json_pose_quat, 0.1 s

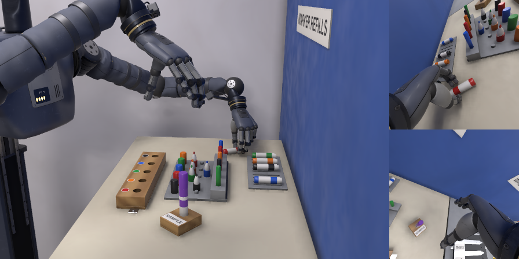R 580 -131 324, 0 0 -100, 100 0 0, 96, tips 15 -12 123, 21 106 124, 4 106 125, -13 107 122, -28 104 102. L 553 423 20, -5 -5 -100, -70 72 0, 29, tips 15 -25 125, 24 -69 125, 7 -69 125, -9 -40 66, -21 -39 60. Base. Camera 945 -867 517, -38 87 -31, 92 39 -1
{"right": {"position": [0.580, -0.131, 0.324], "rotation": [0.000, -0.707, -0.707, 0.000], "gripper": 0.096, "thumb": [0.015, -0.012, 0.123], "index": [0.021, 0.106, 0.124], "middle": [0.004, 0.106, 0.125], "ring": [-0.013, 0.107, 0.122], "little": [-0.028, 0.104, 0.102]}, "left": {"position": [0.553, 0.423, 0.020], "rotation": [0.032, 0.375, -0.926, 0.015], "gripper": 0.029, "thumb": [0.015, -0.025, 0.125], "index": [0.024, -0.069, 0.125], "middle": [0.007, -0.069, 0.125], "ring": [-0.009, -0.040, 0.066], "little": [-0.021, -0.039, 0.060]}, "base": [0.000, 0.000, 0.000]}

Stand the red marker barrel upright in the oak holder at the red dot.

{"left": {"position": [0.554, 0.424, 0.021], "rotation": [0.095, 0.373, -0.922, 0.041], "gripper": 0.030}}
